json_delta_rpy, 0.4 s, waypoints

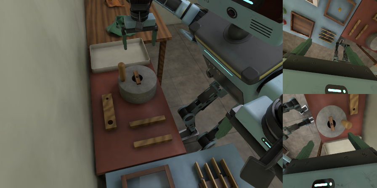R 429 -207 292, 2 -1 -100, 98 -21 2, 110. L 472 350 426, 0 0 -100, 0 -100 0, 110. Base. Camera 679 363 751, -25 -56 -79, -91 42 -1

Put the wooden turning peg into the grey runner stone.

{"right": {"position": {"x": -4.5, "y": 0.3, "z": 1.2}, "rotation": {"roll": 0.2, "pitch": 0.4, "yaw": 0.0}}, "left": {"position": {"x": 0.3, "y": -0.1, "z": 0.0}}, "base": {"forward": 0.1, "left": 0.0, "turn_left": 0.0}}
